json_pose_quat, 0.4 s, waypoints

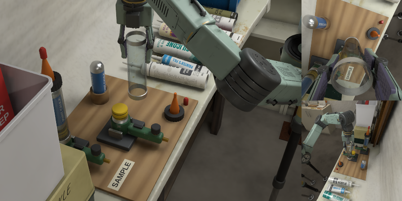R 652 -71 249, 0 -1 -100, -98 21 0, 50. Base. Camera 700 813 877, -7 -74 -67, -100 9 0
{"arm": {"position": [0.652, -0.071, 0.249], "rotation": [0.004, 0.630, -0.777, 0.002], "gripper": 0.050}, "base": [0.000, 0.000, 0.000]}

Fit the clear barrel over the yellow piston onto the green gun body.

{"arm": {"position": [0.697, -0.023, 0.268], "rotation": [-0.001, 0.783, -0.622, 0.001], "gripper": 0.045}}
